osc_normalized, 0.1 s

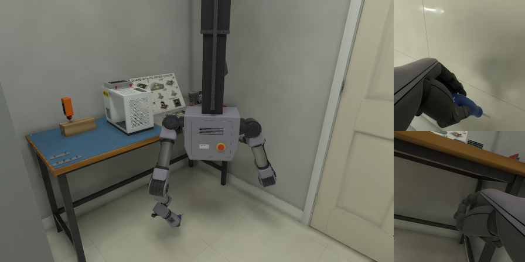R 418 -140 557, 13 60 -79, 75 46 47, 0, tips 33 78 95, 26 110 121, 5 40 64, -11 38 58, -27 36 55. L 74 223 141, 85 -20 -49, 51 52 68, 18, tips 15 -28 124, 22 -59 126, 5 -63 125, -12 -43 56, -28 -40 51. Base. Camera -1236 22 1353, 92 4 -38, 5 -100 1

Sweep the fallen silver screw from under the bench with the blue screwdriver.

[0.000, 0.000, 0.000, 0.000, 0.000, 0.000, 1.00, 0.000, 0.000, 0.000, 0.000, 0.000, 0.000, 0.000, 0.000, 0.000, 0.000, 0.000, 0.000, 0.000, 0.000, 0.000, -0.002, -0.001, -0.006, 0.000, 0.000, 0.000, 0.93, 0.000, 0.000, 0.000, 0.000, 0.000, 0.000, 0.000, 0.000, 0.000, 0.000, 0.000, 0.000, 0.000, 0.000, 0.000, 0.000, 0.000, 0.000]
